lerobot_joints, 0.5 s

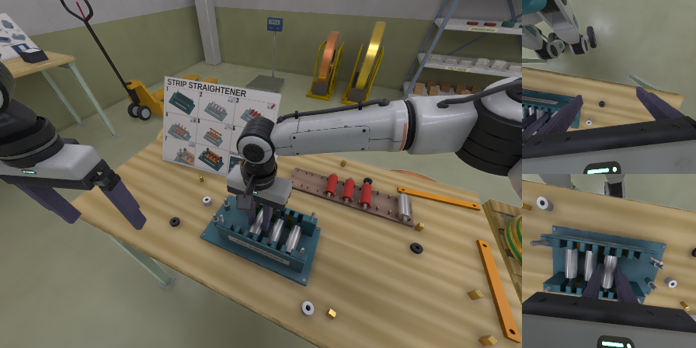R joints 97 4 -107 88 97 -73 100, 421 39 60, 0 0 -100, 31 95 0, 28. L joints 116 79 -104 128 101 -96 49, 330 330 179, 0 0 -100, 0 100 0, 128. Torso joints 347. Base. Camera 151 8 518, 70 7 -72, 10 -100 0
{"right_j1.pos": 96.6, "right_j2.pos": 4.2, "right_j3.pos": -107.3, "right_j4.pos": 88.0, "right_j5.pos": 97.5, "right_j6.pos": -73.2, "right_j7.pos": 99.7, "right_grip.pos": 22, "left_j1.pos": 116.4, "left_j2.pos": 79.3, "left_j3.pos": -104.1, "left_j4.pos": 128.3, "left_j5.pos": 101.2, "left_j6.pos": -96.5, "left_j7.pos": 49.1, "left_grip.pos": 100, "t1.pos": 347.1, "forward.pos": 0.0, "left.pos": 0.0, "turn_left.pos": 0.0}

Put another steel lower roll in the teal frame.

{"right_j1.pos": 95.3, "right_j2.pos": 3.9, "right_j3.pos": -108.1, "right_j4.pos": 87.4, "right_j5.pos": 96.4, "right_j6.pos": -72.4, "right_j7.pos": 99.9, "right_grip.pos": 0, "left_j1.pos": 116.4, "left_j2.pos": 79.3, "left_j3.pos": -104.1, "left_j4.pos": 128.4, "left_j5.pos": 101.2, "left_j6.pos": -96.5, "left_j7.pos": 49.1, "left_grip.pos": 100, "t1.pos": 347.3, "forward.pos": -0.2, "left.pos": -0.1, "turn_left.pos": 0.0}
